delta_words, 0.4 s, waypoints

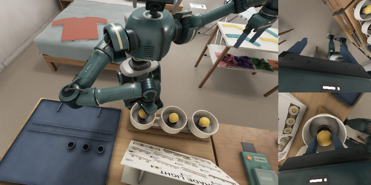R 63 609 312, -1 100 0, -57 0 82, 46. L 531 335 562, 0 100 0, -89 0 -46, 110. Base. Camera 736, 5 81 58, 100 -7 0

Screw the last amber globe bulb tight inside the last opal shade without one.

R near 1 tipaway 0 open 15 L right 0
